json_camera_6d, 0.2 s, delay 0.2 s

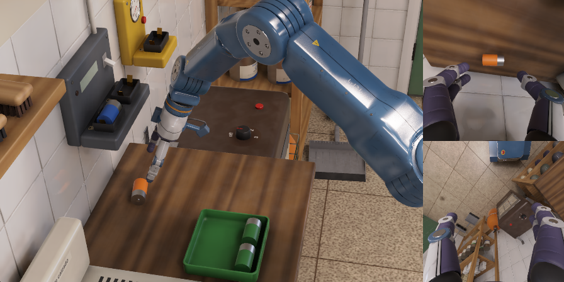R 466 -370 1509, 4 81 59, -85 34 -41, 126, tips 0 -75 146, 12 74 147, -12 74 147. L -127 45 1488, -37 76 53, -3 56 -83, 84, tips 0 51 146, 12 -50 147, -12 -50 147. Camera 1009, -4 -81 -59
{"right": {"position": [0.466, -0.370, 1.509], "rotation": [0.530, 0.480, -0.699, -0.847, 0.340, -0.409], "gripper": 0.126, "thumb": [0.000, -0.075, 0.146], "index": [0.012, 0.074, 0.147], "middle": [-0.012, 0.074, 0.147]}, "left": {"position": [-0.127, 0.045, 1.488], "rotation": [0.927, 0.328, 0.184, -0.035, 0.562, -0.827], "gripper": 0.084, "thumb": [0.000, 0.051, 0.146], "index": [0.012, -0.050, 0.147], "middle": [-0.012, -0.050, 0.147]}}

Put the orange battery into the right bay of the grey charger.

{"right": {"position": [0.467, -0.370, 1.508], "rotation": [0.530, 0.480, -0.699, -0.847, 0.339, -0.409], "gripper": 0.126, "thumb": [0.000, -0.075, 0.146], "index": [0.012, 0.074, 0.147], "middle": [-0.012, 0.074, 0.147]}, "left": {"position": [-0.144, 0.075, 1.510], "rotation": [0.928, 0.318, 0.194, -0.013, 0.548, -0.836], "gripper": 0.086, "thumb": [0.000, 0.051, 0.146], "index": [0.012, -0.051, 0.147], "middle": [-0.012, -0.051, 0.147]}}
